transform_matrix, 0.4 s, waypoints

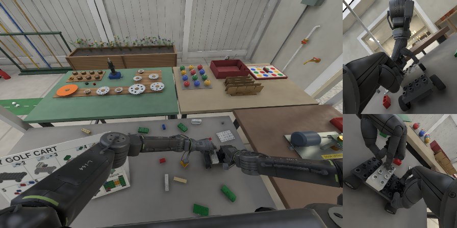R 364 -301 793, 0 0 -100, 100 0 0, 16, tips 15 19 91, 15 58 91, 6 37 54, -8 33 49, -18 34 44. L 379 -243 818, -9 -63 -77, 0 77 -64, 0, tips 18 -37 67, 15 -39 104, 5 -37 63, -8 -34 56, -19 -32 50. Base. Head -4 49. Camera 129 -6 1433, 66 -5 -75, -7 -100 0
right matrix: 0.003 1.000 -0.003 0.364 1.000 -0.003 -0.002 -0.301 -0.002 -0.003 -1.000 0.793; gripper: 0.016; thumb: 0.015 0.019 0.091; index: 0.015 0.058 0.091; middle: 0.006 0.037 0.054; ring: -0.008 0.033 0.049; little: -0.018 0.034 0.044
left matrix: -0.996 0.003 -0.094 0.379 0.062 0.771 -0.633 -0.243 0.071 -0.637 -0.768 0.818; gripper: 0.000; thumb: 0.018 -0.037 0.067; index: 0.015 -0.039 0.104; middle: 0.005 -0.037 0.063; ring: -0.008 -0.034 0.056; little: -0.019 -0.032 0.050
base: 0.000 0.000 0.000
head: -0.074 0.852

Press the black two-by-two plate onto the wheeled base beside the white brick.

right matrix: 0.003 1.000 -0.003 0.364 1.000 -0.003 -0.003 -0.302 -0.003 -0.003 -1.000 0.794; gripper: 0.001; thumb: 0.015 0.033 0.086; index: 0.017 0.042 0.085; middle: 0.006 0.038 0.052; ring: -0.009 0.035 0.047
left matrix: -0.996 0.002 -0.094 0.379 0.061 0.775 -0.629 -0.244 0.072 -0.632 -0.772 0.813; thumb: 0.019 -0.038 0.068; index: 0.016 -0.033 0.102; middle: 0.005 -0.036 0.063
